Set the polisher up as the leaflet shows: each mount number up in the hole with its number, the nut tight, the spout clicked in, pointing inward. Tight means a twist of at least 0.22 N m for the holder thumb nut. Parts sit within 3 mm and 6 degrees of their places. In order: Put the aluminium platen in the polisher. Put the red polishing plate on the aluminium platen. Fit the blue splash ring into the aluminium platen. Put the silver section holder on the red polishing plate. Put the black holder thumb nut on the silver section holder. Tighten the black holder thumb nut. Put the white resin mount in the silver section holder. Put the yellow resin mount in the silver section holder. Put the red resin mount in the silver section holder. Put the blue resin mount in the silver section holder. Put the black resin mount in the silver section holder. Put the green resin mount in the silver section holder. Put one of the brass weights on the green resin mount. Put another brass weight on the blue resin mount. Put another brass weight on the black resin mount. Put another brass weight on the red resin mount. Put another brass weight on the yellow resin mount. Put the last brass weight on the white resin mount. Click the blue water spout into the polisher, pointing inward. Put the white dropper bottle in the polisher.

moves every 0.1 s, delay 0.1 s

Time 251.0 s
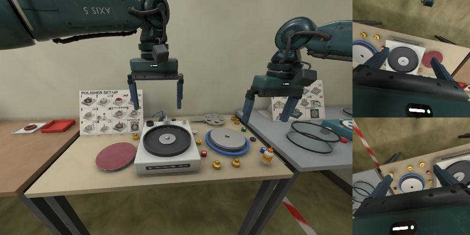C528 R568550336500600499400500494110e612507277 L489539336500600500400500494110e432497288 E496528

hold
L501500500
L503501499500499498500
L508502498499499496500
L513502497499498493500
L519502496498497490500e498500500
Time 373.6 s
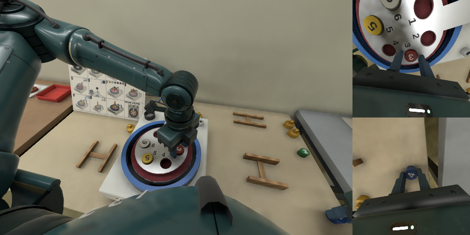C545 R618619265500600499598500479030e631547194 L504591303500600501568499574041e433515319 E512545

R500498500 L499499499
R500490500 L499491499
R498480502 L497482502
R488471510500498500500 L483480510502504502500
R476466520500496500500 L466483518505508505500e471489488
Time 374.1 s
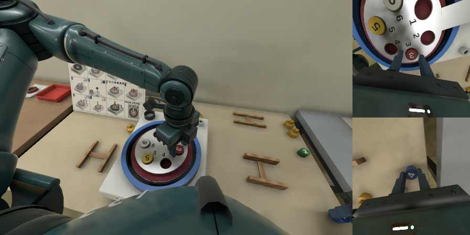C545 R618615266500600499598500479030e630547193 L503588303500600501568499574041e431514318 E512545

R468465526500494500500 L455489523506510506500e463493485
R464467527500494500500 L452494525507511506500e459500484
R462469526500494500500 L451498526507511506500e458505482
R460470527500494500500 L450498527507511506500e458507479
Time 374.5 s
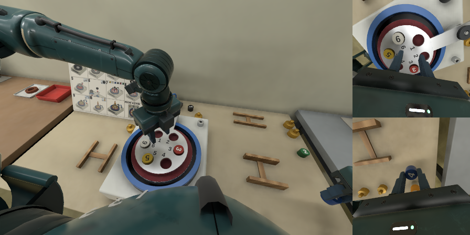C545 R606601275500600499599500486030e635543206 L486583312493599509577499564041e416512312 E512545

R458472526500494501500 L450498526508510506500e458510476
R457474524500495501500 L451498526508510506500e459512474
R456475523500495500500 L452497526508511505500e459514470
R455477523500494500500 L451496527509511505500
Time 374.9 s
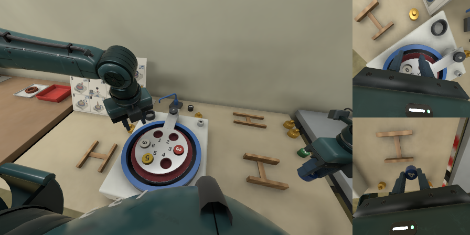C545 R588589286500600499600500495030e636533228 L466582323488597521586500551041e398516302 E512545

R453479521500494500500 L451496526509510504500
R451481519500494501500e478474550 L453496525508510504500
R449483517500494501500e474475548 L459496522507509504500
R448485515500494501500e469477546 L467496517506507503500
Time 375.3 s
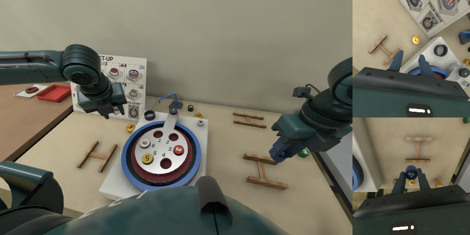C545 R569580295501600499600499503030e629522251 L445580334487593534593499537041e382525287 E512545

R447488512500495500500 L482498510504504502500
R446491510500495500500 L494499504
R445496507500494501500
R445499504500494501500e458489535
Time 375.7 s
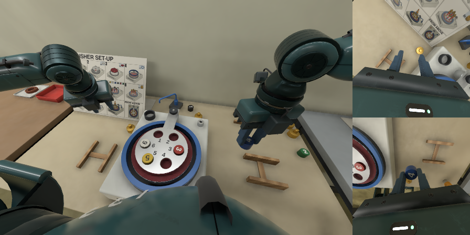C545 R546575300502600499599499511030e614513271 L436579339487591540595500530041e377530280 E512545

R445502500501494501500e455490531
R445506497501494500500e453494529
R446511493500494500500e452499527
R447514490500495501500e452502523
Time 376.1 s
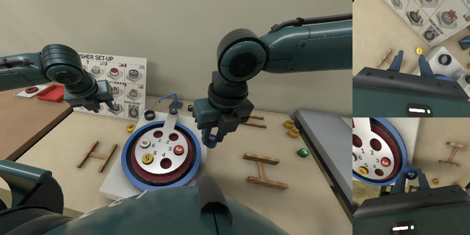C545 R523575301501600499598499520030e595509285 L436579339487590541595500531041e377530280 E512545

R450516488500495501500e453504519
R454518487500495501500e455506516
R463517488500495501500e463506511
R473514489
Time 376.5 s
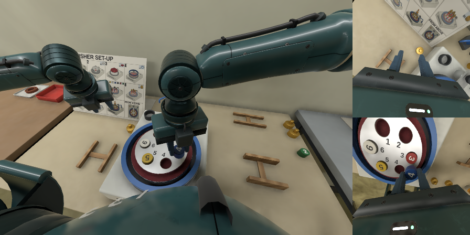C545 R501582296501600499596499528030e574511293 L436579339487590541595500531041e378530280 E512545

R486507494500498500500
R496502498500499500500
hold
hold
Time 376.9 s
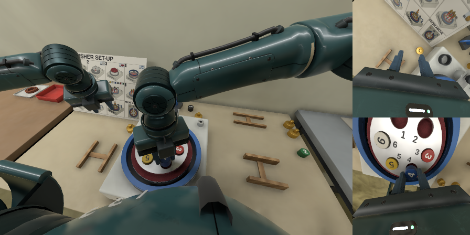C545 R494586293501600499595499531030e566512295 L436579339487590541595500531041e378530280 E512545

R500500500
hold
R500504501
R501508501501501500500
R500509501
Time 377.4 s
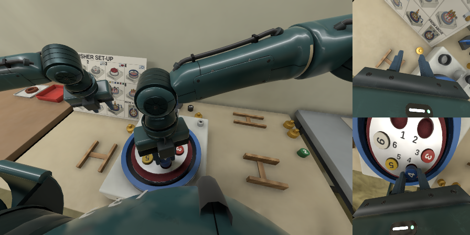C545 R494587293501600499595500531030e567513295 L436579339487590541595500531041e377530280 E512545

R500508500
R500509500
R500511500
R500508500
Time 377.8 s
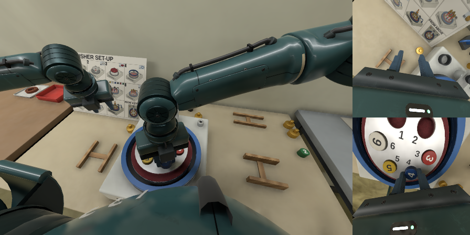C545 R494591293501600500595499530030e566514296 L436579339487590541595500531041e377530280 E512545

hold
hold
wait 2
R500500500500500500511
hold
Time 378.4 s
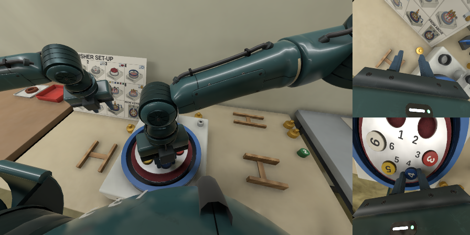C545 R494592293501600500595499530030e566515296 L436579339487590541595500531041e377530280 E512545

hold
hold
R500495500 L509501505500500500507
R500486500 L524501513501500500500
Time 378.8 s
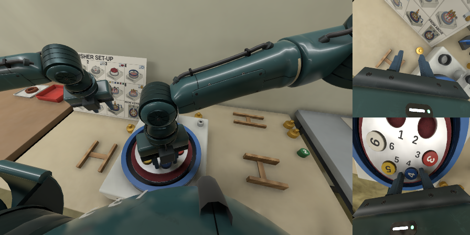C545 R494592293501600500595499530041e566515296 L436579339487590541595500531041e377530280 E512545

R511481503501502500507 L537502521
R529484506502505500500e531487490 L544503525502500500500e537476543
R545491508503507501500e545489486 L547505526e542479542
R552498509504508501500e551495483 L547506525502500500500e544485539
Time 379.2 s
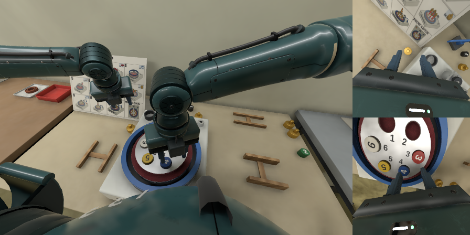C545 R502585295500600502597499525048e572512294 L452580348486590542595500531048e388522294 E512545

R553501509504509501500e552499480 L546507526502500500500e545491535
R553503510503509500500e550502477 L546508526502501501500
R553504510503508500500e548504474 L546509526502501500500
R553505509504508500500e545506471 L546511526502500500500
